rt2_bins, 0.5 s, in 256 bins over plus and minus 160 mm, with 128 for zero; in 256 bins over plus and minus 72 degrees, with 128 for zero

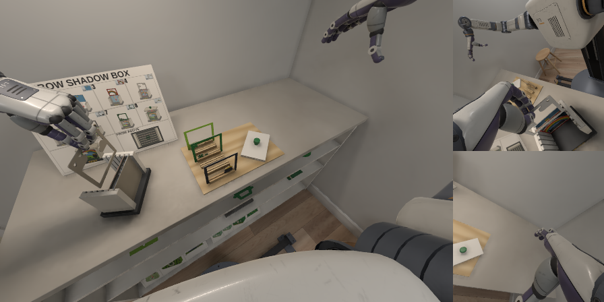R 479 -440 346, 0 0 -100, 100 0 0, 96, tips 15 -37 106, 21 130 107, 4 130 108, -12 131 104, -31 125 84. L 432 224 235, 4 -10 -99, 28 96 -9, 0, tips 16 -42 122, 21 -56 124, 4 -54 123, -10 -40 66, -22 -39 59. Base. Camera 126 -21 471, 64 -18 -75, -26 -96 0

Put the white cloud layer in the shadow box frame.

0 128 128 128 128 128 128 0 128 128 128 128 128 128 128 128 128 128 128 128 128 128 128 126 129 117 128 128 128 255 128 128 128 128 128 128 128 128 128 128 128 128 128 128 128 128 128 128
